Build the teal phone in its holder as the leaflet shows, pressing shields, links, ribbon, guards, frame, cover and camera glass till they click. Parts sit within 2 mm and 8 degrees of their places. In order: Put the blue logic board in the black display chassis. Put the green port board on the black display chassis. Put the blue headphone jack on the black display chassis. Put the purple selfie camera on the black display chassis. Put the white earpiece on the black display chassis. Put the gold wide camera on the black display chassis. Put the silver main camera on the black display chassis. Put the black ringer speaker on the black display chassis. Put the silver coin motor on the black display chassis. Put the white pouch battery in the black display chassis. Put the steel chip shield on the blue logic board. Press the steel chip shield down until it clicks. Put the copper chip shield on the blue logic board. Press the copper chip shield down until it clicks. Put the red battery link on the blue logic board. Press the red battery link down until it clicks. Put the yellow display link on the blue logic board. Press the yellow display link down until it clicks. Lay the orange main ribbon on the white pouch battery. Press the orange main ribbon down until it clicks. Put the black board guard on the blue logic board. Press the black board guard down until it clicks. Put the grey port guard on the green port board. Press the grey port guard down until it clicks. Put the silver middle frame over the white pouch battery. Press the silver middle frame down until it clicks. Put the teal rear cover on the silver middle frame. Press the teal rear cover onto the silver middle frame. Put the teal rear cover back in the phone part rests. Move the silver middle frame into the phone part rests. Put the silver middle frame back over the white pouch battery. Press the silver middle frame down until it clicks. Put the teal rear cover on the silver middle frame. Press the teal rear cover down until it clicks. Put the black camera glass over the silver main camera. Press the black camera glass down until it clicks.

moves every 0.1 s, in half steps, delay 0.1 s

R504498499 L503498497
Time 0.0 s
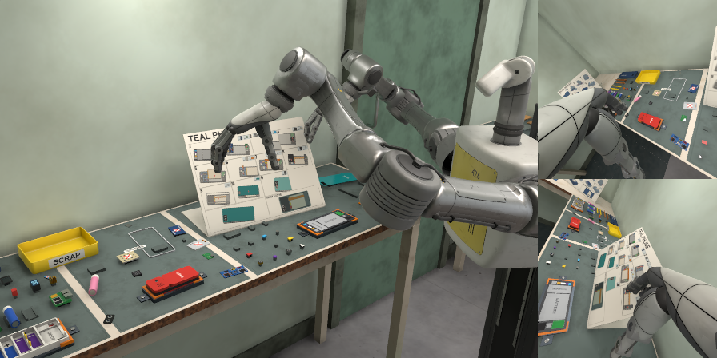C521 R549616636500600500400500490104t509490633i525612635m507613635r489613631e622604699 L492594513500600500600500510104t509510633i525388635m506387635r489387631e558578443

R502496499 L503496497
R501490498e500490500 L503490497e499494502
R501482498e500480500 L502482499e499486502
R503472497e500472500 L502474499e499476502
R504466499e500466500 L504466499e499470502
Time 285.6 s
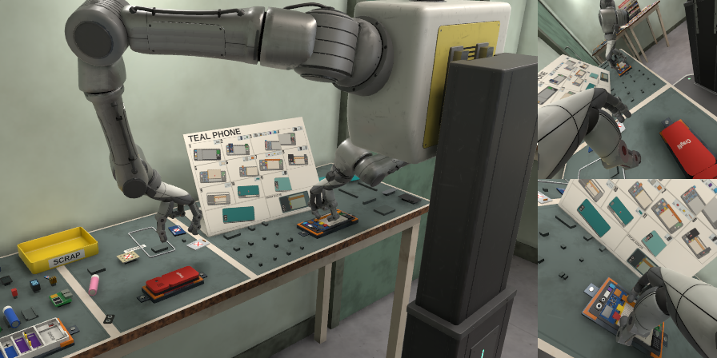C521 R545664593510599488437515576016t516530622i517577626m507547580r489543572e637599616 L448648534500600500423500436063t512489634i525409635m506410635r489457572e431521480

R515480523508500506500i501495498
R523484541511500509500e532474515
R526490551512500511500e541470517
R522492544511500509500e533474511
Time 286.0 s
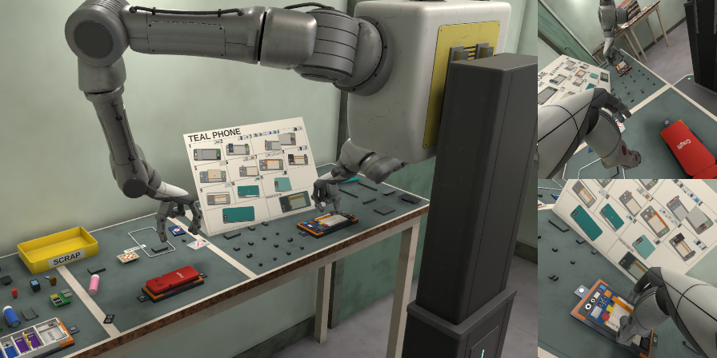C521 R548660599505600495436507576014t516530622i518572624m507547580r489543572e644594618 L449648534500600500423500436063t512489634i525409635m506410635r489457572e431521480

R515496529508500506500e523484506
R510498514e511492503
R506500506503500503500e507496502
R503498503
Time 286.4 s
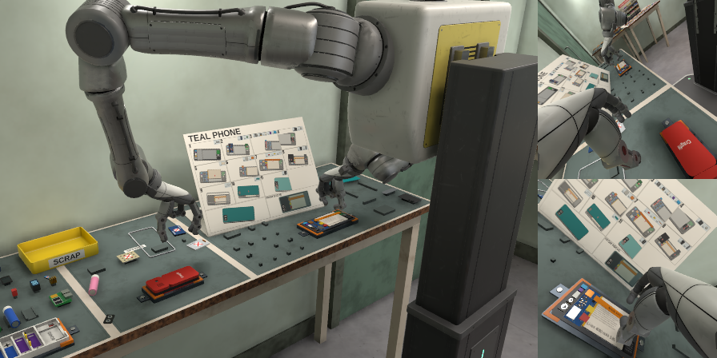C521 R551660605501600499436501577014t516530622i518572624m507547580r489543572e647592619 L449648534500600500423500436063t512489634i525409635m506410635r489457572e431521480

hold
hold
hold
hold
R480508481492502494500
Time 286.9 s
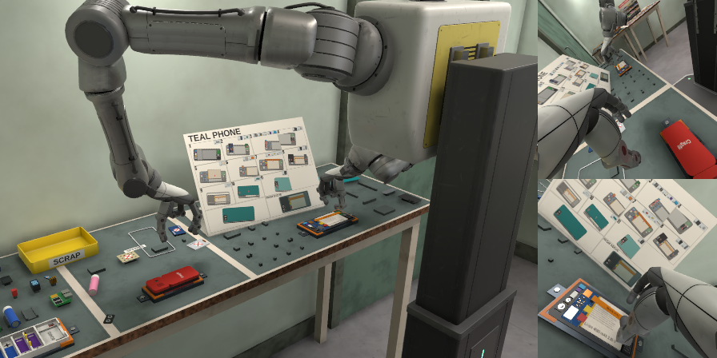C521 R551660605500600500436500577014t516530622i518572624m507547580r489543572e648592619 L449648534500600500423500436063t512489634i525409635m506410635r489457572e431521480

R457516463486502488500
R446518452483500484500
R449518455483500486500e424526496
R470518471489500491500
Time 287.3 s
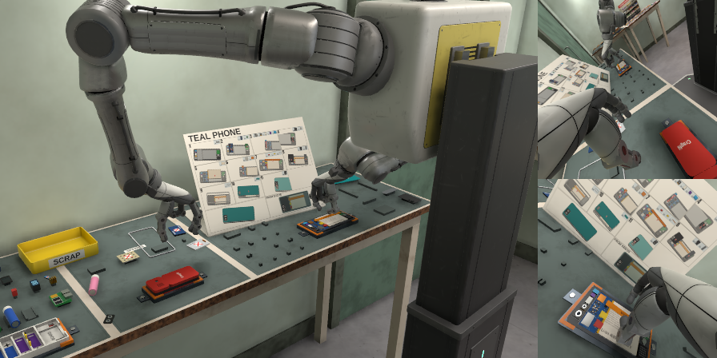C521 R543663598508599490437513576014t516530622i518572624m507547580r489543572e634598617 L449648534500600500423500436063t512489634i525409635m506410635r489457572e431521480

R490516488
R503512497
R504508499
R504506499
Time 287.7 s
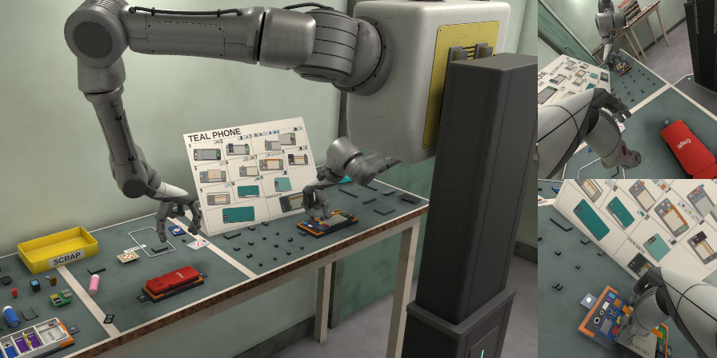C521 R540666595511599487437517576014t516530622i518572624m507547580r489543572e632599617 L449648534500600500423500436063t512489634i525409635m506410635r489457572e431521480

hold
R504502499
R505502496
R507502496
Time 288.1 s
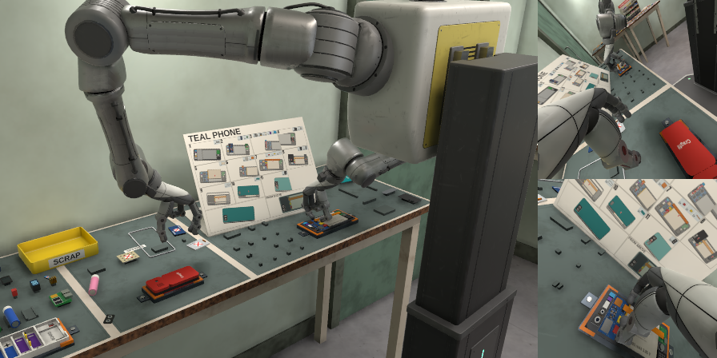C521 R540667595511599487437517576013t516530622i518571623m507547580r489543572e632600616 L448648534500600500423500436063t512489634i525409635m506410635r489457572e431521480

R509502495i500501500
R507500496
R507500496
hold
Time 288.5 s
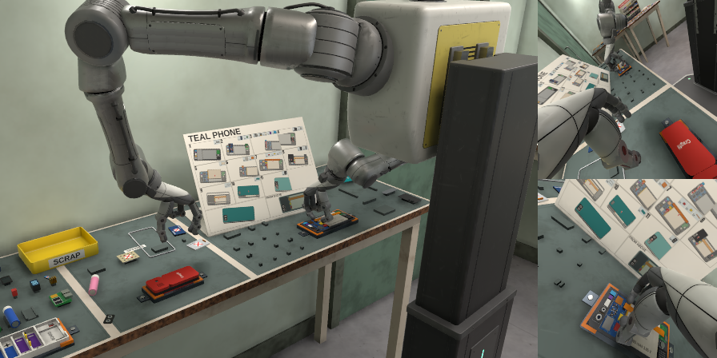C521 R541667594511599487437517576014t516530622i518572623m507547580r489543572e633600616 L449648534500600500423500436063t512489634i525409635m506410635r489457572e431521480

hold
R501500502
R499498502i499500501
R499492502
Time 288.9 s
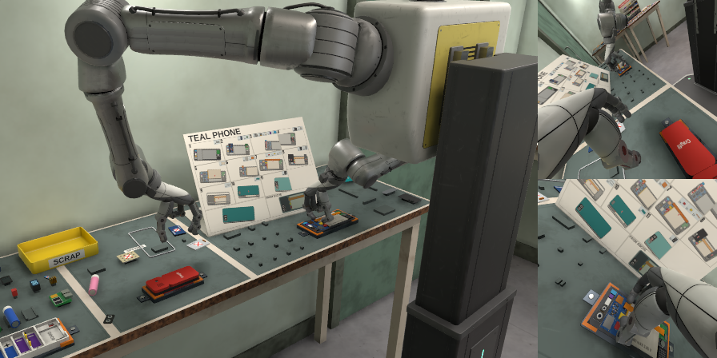C521 R541667594511599487437517576013t516530622i518572623m507547580r489543572e633600616 L449648534500600500423500436063t512489634i525409635m506410635r489457572e431521480

R506486505
R529486518
R554490532e550466520
R569492540i500499499e565456522
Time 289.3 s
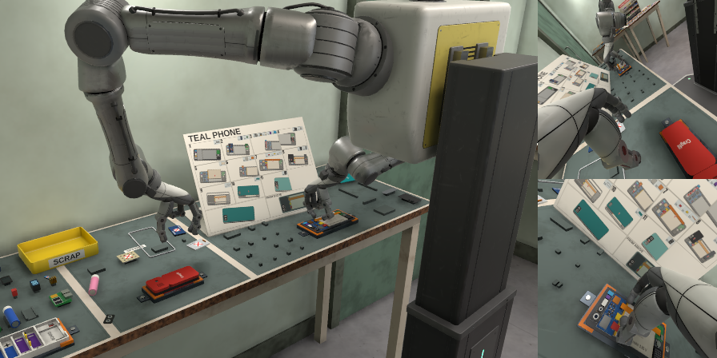C521 R544665597511599487437517576014t516530622i517572624m507547580r489543572e638596618 L448648534500600500423500436063t512489634i525409635m506410635r489457572e431521480

R569492542e567454519
R561494536e557460514
R549494529e545466511
R533494519e530476508
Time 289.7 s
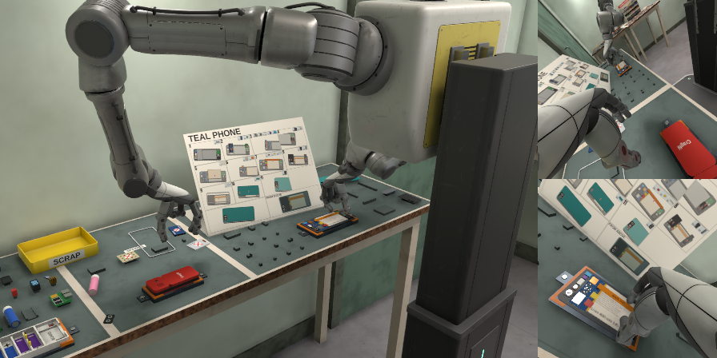C521 R557664604511599487437517576013t516530622i518572623m507547580r489543572e650588621 L449648534500600500423500436063t512489634i525409635m506410635r489457572e431521480

R520496511e516486504
Re505494503
R504500501
hold
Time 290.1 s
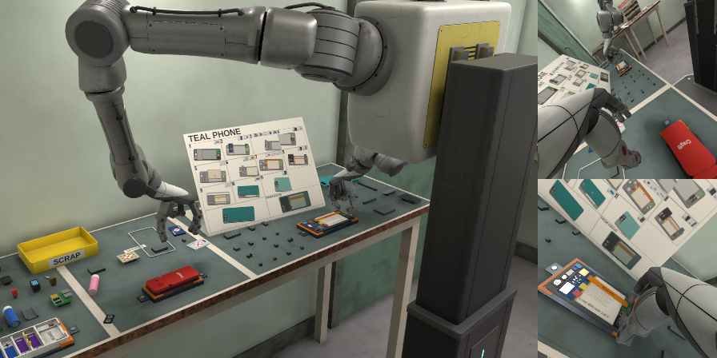C521 R560663606511599487437517576013t516530622i518572623m507547580r489543572e653586621 L449648534500600500423500436063t512489634i525409635m506410635r489457572e431521480

hold
hold
R461500476
R423500452e419554487
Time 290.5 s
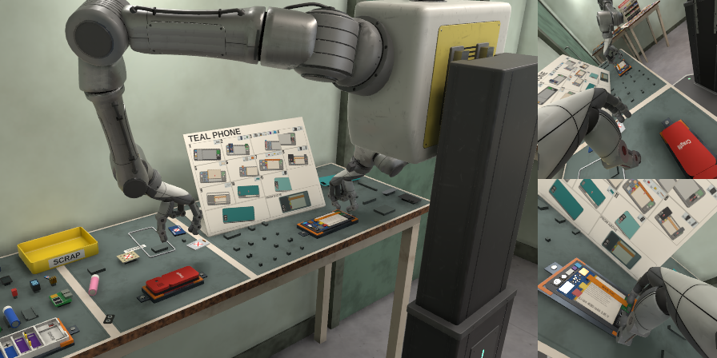C521 R558663605511599487437517576013t516530622i518572623m507547580r489543572e651588621 L449648534500600500423500436063t512489634i525409635m506410635r489457572e431521480

R402502440e396564482
R407502443e402554480
R442508461501500502500e434534483
R481510485
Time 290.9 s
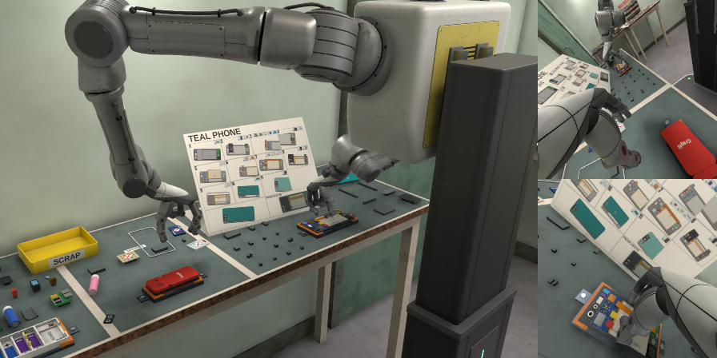C521 R540664595511599487437517576013t516530622i518572623m507547580r489543572e632599617 L448648534500600500423500436063t512489634i525409635m506410635r489457572e431521480

R503512497
R506510500
R504506499
hold
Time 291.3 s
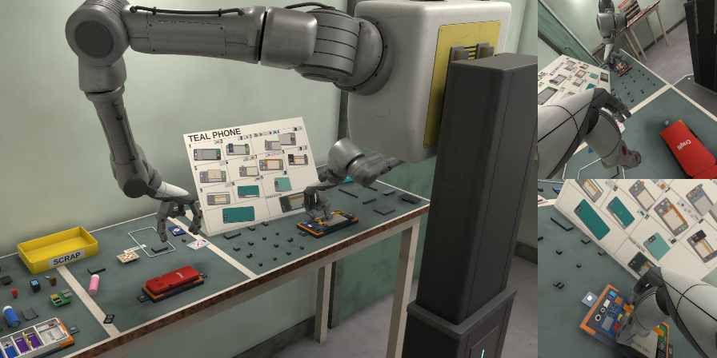C521 R540667595510599487437516576013t516530622i518572623m507547580r489543572e632599616 L449648534500600500423500436063t512489634i525409635m506410635r489457572e431521480

R503500497
R507500496
R509498495
R507498496
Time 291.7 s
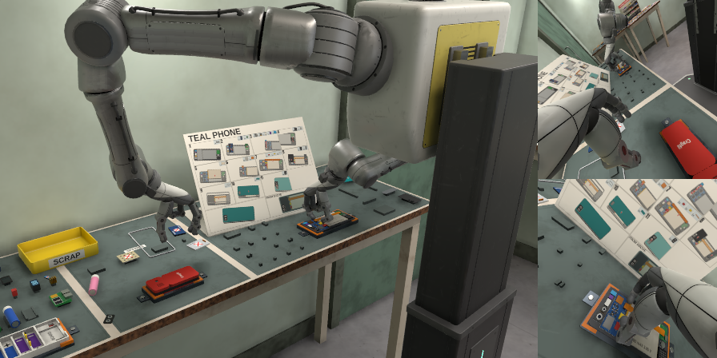C521 R541667594510599487437516576014t516530622i518572623m507547580r489543572e633600616 L448648534500600500423500436063t512489634i525409635m506410635r489457572e431521480

R505498496
R505500494
hold
hold
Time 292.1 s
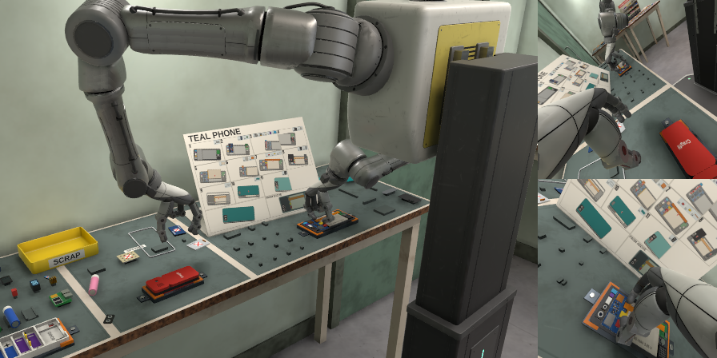C521 R542667593510599487437516576013t516530622i518572623m507547580r489543572e634600615 L449648534500600500423500436063t512489634i525409635m506410635r489457572e431521480

R502498499
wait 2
R501498502
R501496502
R499490504
R504484507
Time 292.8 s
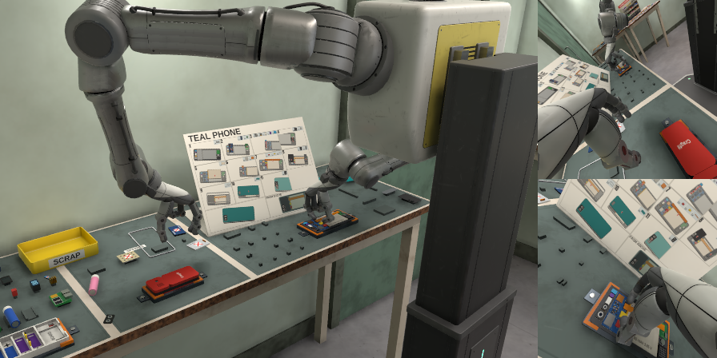C521 R541666594510599487437516576014t516530622i518572623m507547580r489543572e633600616 L449648534500600500423500436063t512489634i525409635m506410635r489457572e431521480

R530484531
R559490557e559454530
R579496574e577438533
R579498572e575438527
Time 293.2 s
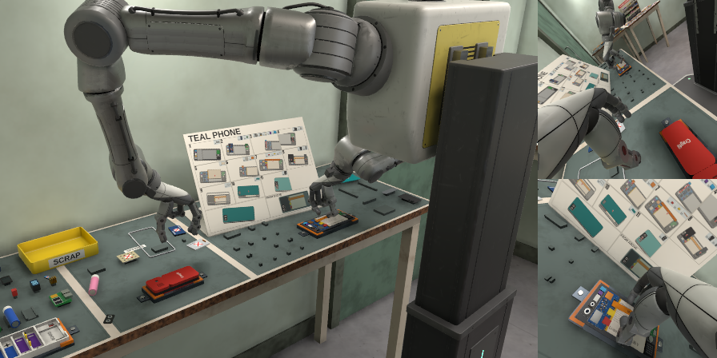C521 R549664601510599487437516576014t516530622i518572623m507547580r489543572e644592620 L448648534500600500423500436063t512489634i525409635m506410635r489457572e431521480

R558502551e552456513
R531508526e525480505
R511512509
R504512501
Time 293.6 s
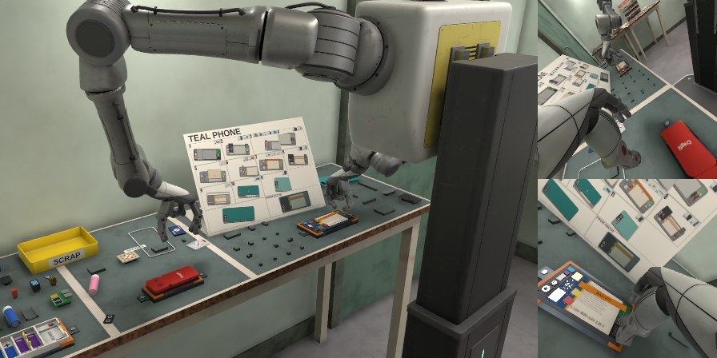C521 R559665611510599487437516576014t516530622i518572623m507547580r489543572e652586622 L449648534500600500423500436063t512489634i525409635m506410635r489457572e431521480

R503508497
R503506495
R505504494
R506500494
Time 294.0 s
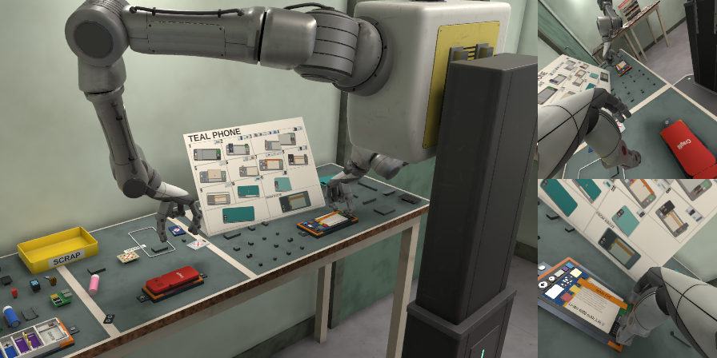C521 R559667610510599487437516576013t516530622i518572623m507547580r489543572e652587621 L449648534500600500423500436063t512489634i525409635m506410635r489457572e431521480

hold
R505500496i500501501
R503500497
R503500497
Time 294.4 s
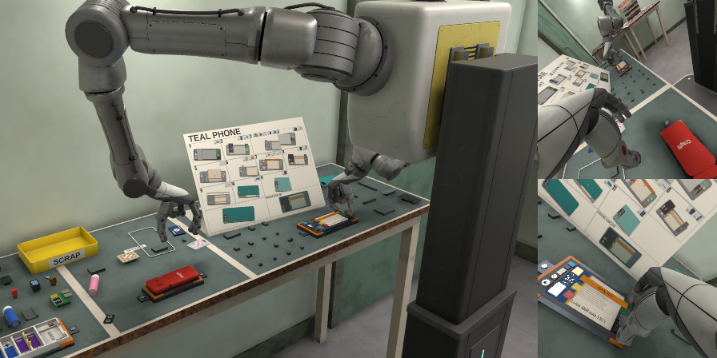C521 R560667609510599487437516576014t516530622i518572623m507547580r489543572e653587621 L449648534500600500423500436063t512489634i525409635m506410635r489457572e431521480

R503500497
hold
R500498500
R499496502
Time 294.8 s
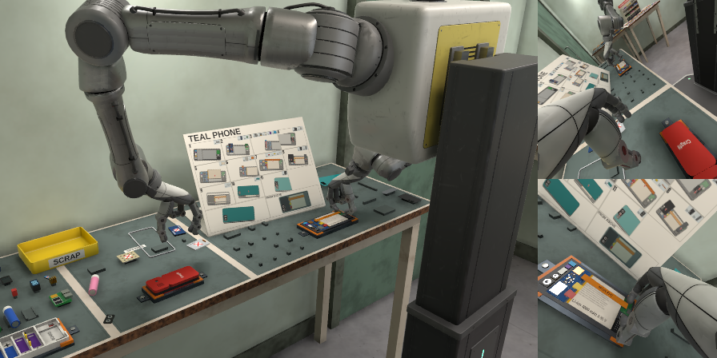C521 R560667609510599487437516576014t516530622i518572624m507547580r489543572e653587621 L449648534500600500423500436063t512489634i525409635m506410635r489457572e431521480

R499490502
R499484496
R484484476
R470486457
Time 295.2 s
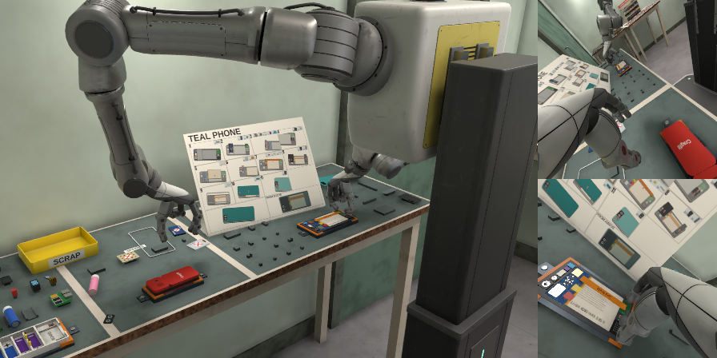C521 R558665608510599487437516576014t516530622i518572624m507547580r489543572e652587621 L449648534500600500423500436063t512489634i525409635m506410635r489457572e431521480

R463492453e453532491
R467496460e456528493
R480498475e471518494
Re487508498
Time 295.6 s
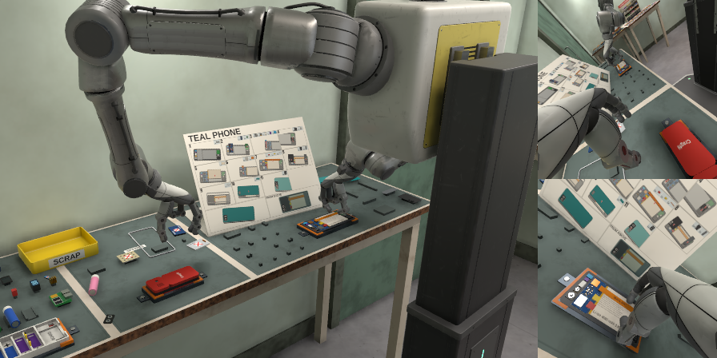C521 R552664600510599487437516576014t516530622i518572624m507547580r489543572e644593619 L448648534500600500423500436063t512489634i525409635m506410635r489457572e431521480

hold
hold
hold
hold
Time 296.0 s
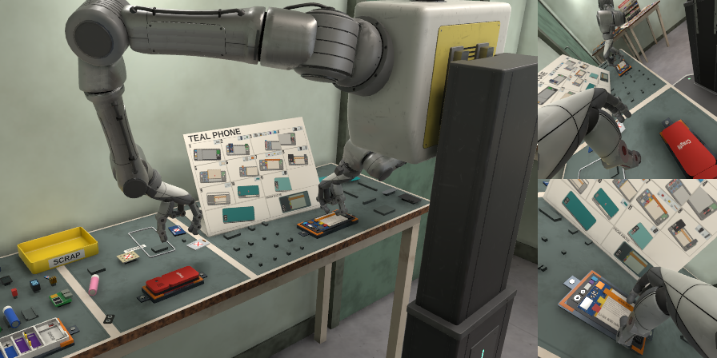C521 R552664600510599487437516576014t516530622i518572624m507547580r489543572e644593619 L449648534500600500423500436063t512489634i525409635m506410635r489457572e431521480

R502506499
R504510501
R504510501
R502508499501502498500
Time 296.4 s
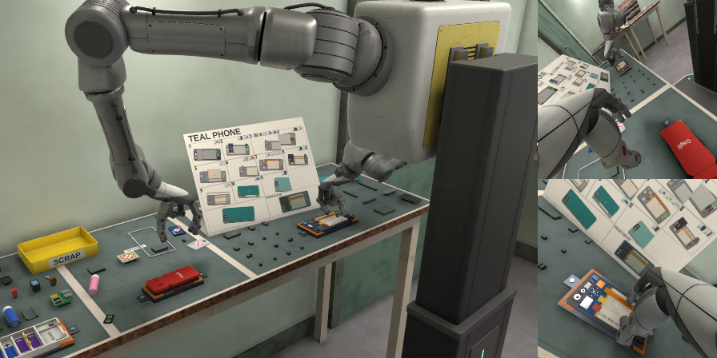C521 R552665600510599487437516576014t516530622i518572624m507547580r489543572e644593619 L449648534500600500423500436063t512489634i525409635m506410635r489457572e431521480

R501508498
R501506498500500500500
R502508499
R504512499
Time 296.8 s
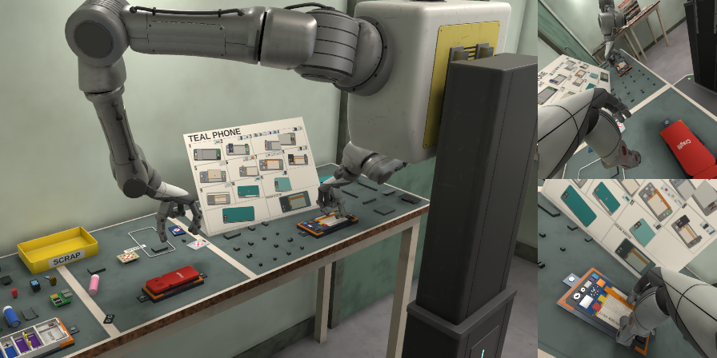C521 R551666600511599487438516576013t516530622i518571623m507547580r489543572e644594618 L449648534500600500423500436063t512489634i525409635m506410635r489457572e431521480

R504514499
R505516496
R505516496
Ri499505504
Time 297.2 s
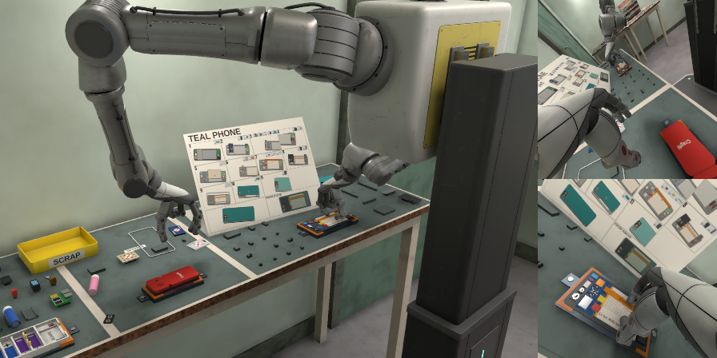C521 R551667601510599488438516577012t516530622i519568621m507547580r489543572e644595618 L449648534500600500423500436063t512489634i525409635m506410635r489457572e431521480

Ri498506505
Ri498507505
Ri498508506
Ri498509506
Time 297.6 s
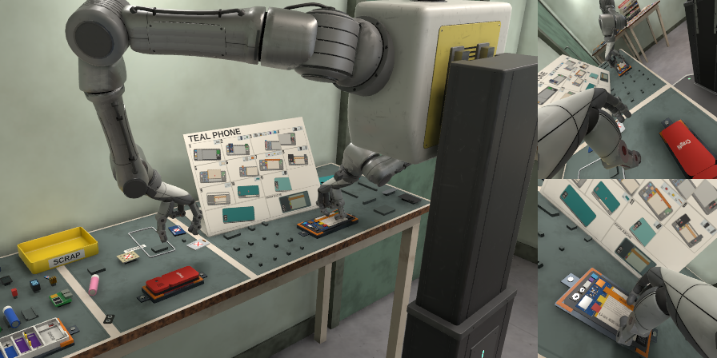C521 R551667601510599488437515577012t516530622i518568621m507547580r489543572e644595618 L449648534500600500423500436063t512489634i525409635m506410635r489457572e431521480

hold
Ri497510507
Ri497511507
Ri497512507
Ri497513507
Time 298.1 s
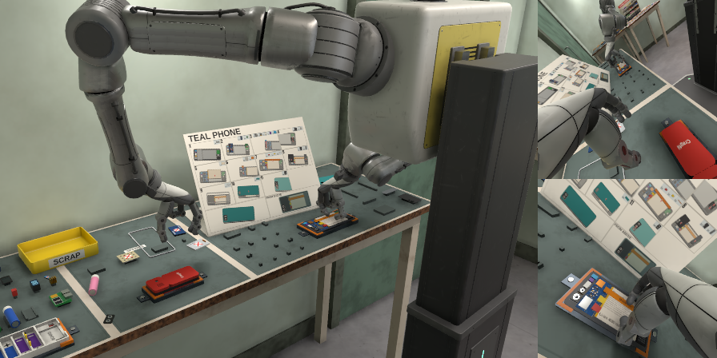C521 R551667601509599488437515577012t516530622i518568622m507547580r489543572e644595618 L449648534500600500423500436063t512489634i525409635m506410635r489457572e431521480

Ri497514507
Ri497515507
hold
Ri497516507
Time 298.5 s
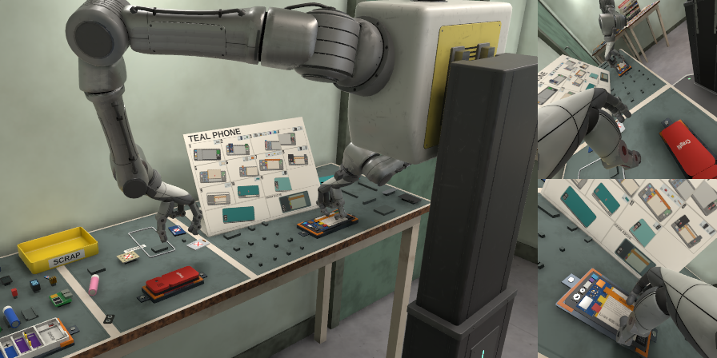C521 R551667600509599488437515576012t516530622i518569622m507547580r489543572e644595618 L449648534500600500423500436063t512489634i525409635m506410635r489457572e431521481

Ri497517507
Ri497518506
hold
Ri497518506
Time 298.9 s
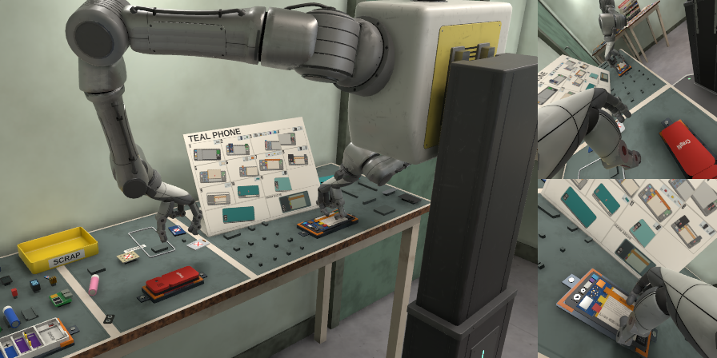C521 R551667600509599488437515576013t516530622i518570623m507547580r489543572e644595618 L449648534500600500423500436063t512489634i525409635m506410635r489457572e431521481

Ri497518506
hold
hold
Ri497518506
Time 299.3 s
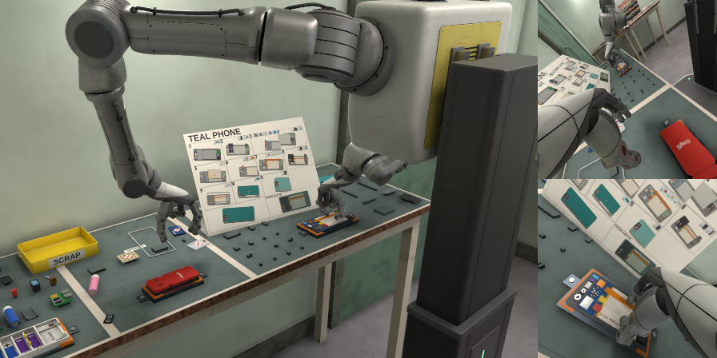C521 R551667600509599488437515576013t516530622i518571623m507547580r489543572e644595618 L449648534500600500423500436063t512489634i525409635m506410635r489457572e431521481

hold
hold
hold
R510526497
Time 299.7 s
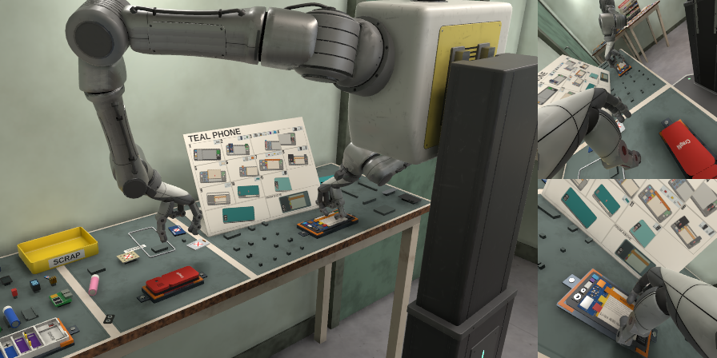C521 R551666600509599488437515576013t516530622i518571623m507547580r489543572e644595618 L449648534500600500423500436063t512489634i525409635m506410635r489457572e431521481

R510532497
R511536495
R511538495
R513538494
